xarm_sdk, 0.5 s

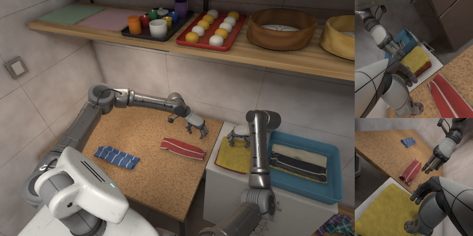R 726 -241 930, 9 -7 -99, -1 100 -7, 50, tips 13 18 134, 26 84 135, 7 84 135, -11 43 71. L 715 -12 929, 13 4 -99, -3 100 3, 49, tips 13 -18 134, 25 -83 136, 7 -83 136, -11 -43 72. Base. Camera -17 -283 1806, 64 33 -69, 41 -91 -5
right.set_servo_cartesian([726.1, -241.4, 929.7, -176.0, 5.3, -179.1])
right.set_gripper_position(408)
right.move_thumb(13.2, 17.8, 134.1)
right.move_index(25.7, 83.9, 135.2)
right.move_middle(6.8, 83.8, 135.2)
right.move_ring(-11.1, 43.2, 71.4)
left.set_servo_cartesian([714.9, -11.6, 928.7, 178.1, 7.4, -178.4])
left.set_gripper_position(399)
left.move_thumb(13.2, -18.4, 134.5)
left.move_index(25.4, -83.1, 135.8)
left.move_middle(6.5, -83.3, 135.8)
left.move_ring(-10.7, -43.1, 71.5)
base.move(0.0, 0.0, 0.0)

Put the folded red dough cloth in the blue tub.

right.set_servo_cartesian([697.9, -141.0, 915.9, -181.2, 0.3, -180.0])
right.set_gripper_position(410)
right.move_thumb(13.5, 18.1, 134.1)
right.move_index(25.6, 83.3, 135.1)
right.move_middle(6.8, 83.3, 135.2)
right.move_ring(-11.1, 43.9, 70.8)
left.set_servo_cartesian([688.5, 90.1, 915.8, 181.5, 0.6, -179.8])
left.set_gripper_position(400)
left.move_thumb(13.6, -18.7, 134.2)
left.move_index(25.4, -82.4, 135.7)
left.move_middle(6.5, -82.9, 135.8)
left.move_ring(-10.7, -43.1, 71.6)
base.move(0.0, -0.2, 0.0)
